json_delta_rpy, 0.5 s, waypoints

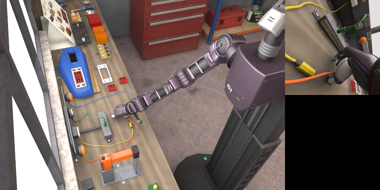R 512 -308 841, -9 -36 -93, 97 -23 0, 19, tips 13 18 91, 14 61 92, 5 37 62, -8 34 56, -18 33 50. Base. Camera 728 550 2039, -24 -61 -75, -94 33 3

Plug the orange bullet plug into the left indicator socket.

{"arm": {"position": {"x": -12.5, "y": 2.6, "z": 0.1}, "grip": 0.24, "thumb": {"thumb_x": -0.1, "thumb_y": -0.2, "thumb_z": 0.0}, "index": {"index_x": -0.4, "index_y": 0.0, "index_z": -0.1}, "middle": {"middle_x": 0.0, "middle_y": 0.1, "middle_z": -0.1}, "ring": {"ring_x": 0.0, "ring_y": -0.1, "ring_z": 0.0}, "little": {"little_x": 0.2, "little_y": 0.0, "little_z": 0.0}}, "base": {"forward": 0.0, "left": -0.2, "turn_left": 0.0}}
